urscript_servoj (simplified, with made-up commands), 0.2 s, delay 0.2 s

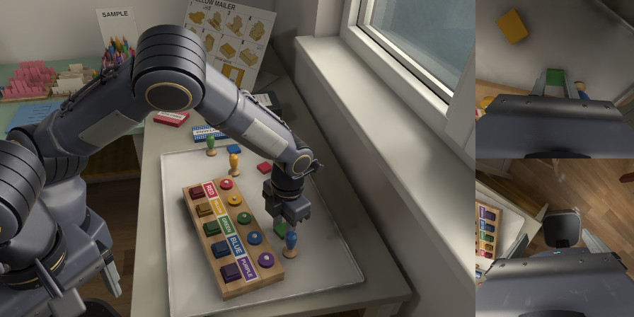R joints -58 35 -19 92 -5 68 43, 373 56 251, 0 0 -100, 0 -100 0, 110. L joints 8 49 -54 92 35 43 4, 394 509 18, 0 0 -100, 95 -30 0, 32. Torso joints 484. Base. Camera 680 20 688, -50 59 -63, 77 64 -2
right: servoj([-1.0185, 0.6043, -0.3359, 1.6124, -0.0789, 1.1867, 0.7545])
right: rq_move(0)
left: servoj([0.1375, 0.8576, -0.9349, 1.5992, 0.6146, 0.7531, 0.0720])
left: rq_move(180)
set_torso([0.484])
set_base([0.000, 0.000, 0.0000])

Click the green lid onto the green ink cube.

right: servoj([-1.0187, 0.6036, -0.3360, 1.6132, -0.0790, 1.1864, 0.7546])
left: servoj([0.0969, 0.8156, -0.9673, 1.6216, 0.5860, 0.7777, 0.0876])
left: rq_move(206)
set_base([0.000, 0.000, -0.0004])
